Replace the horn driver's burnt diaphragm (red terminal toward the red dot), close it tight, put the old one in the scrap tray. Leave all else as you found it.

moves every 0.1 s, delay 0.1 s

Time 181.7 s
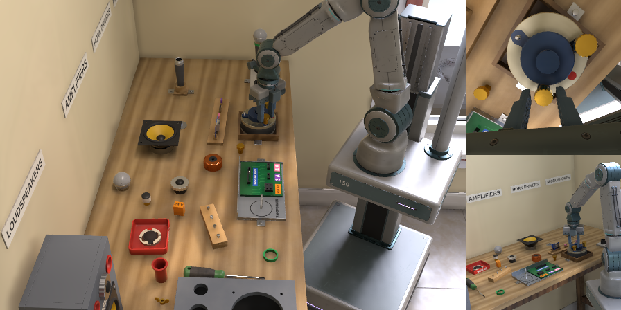C541 R522773614500600500578500563033e592662601

R500500500500500500467
hold
hold
hold
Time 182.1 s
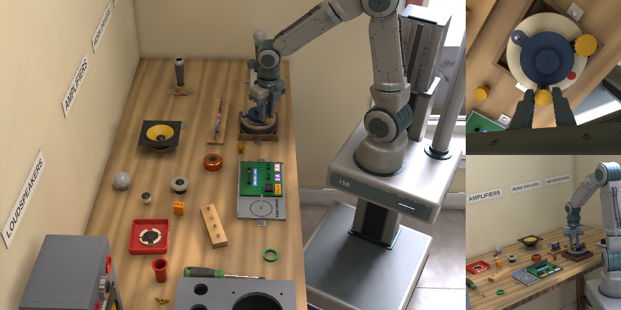C541 R522773614500600500578500563024e592662601

R500500500500508500500
R499500500500522500500
R499500500500536500500
R499500500499546500500
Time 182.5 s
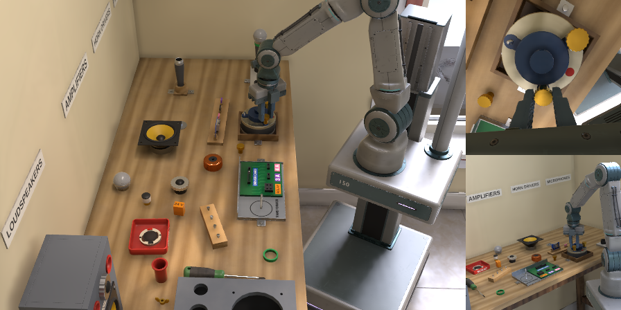C541 R522773614500600500589500545024e592662601

R499500500499551500500
R499500500500553501500
R499500500500553501500
R499500500499553501500e500500501
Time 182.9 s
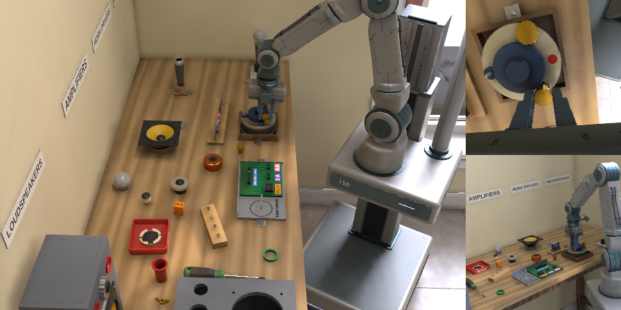C541 R522773614500600500596500473024e591662600

R499500500499553501500
R499500500500553501500
R499500500500553501500
R499500500500553501500
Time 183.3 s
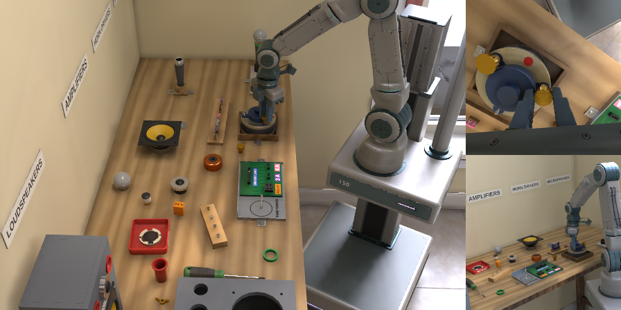C541 R522773614500600500551500414024e591662599

R499500500500553501500
R499500501500553501500
R499500501500553501500
R499500501499553501500
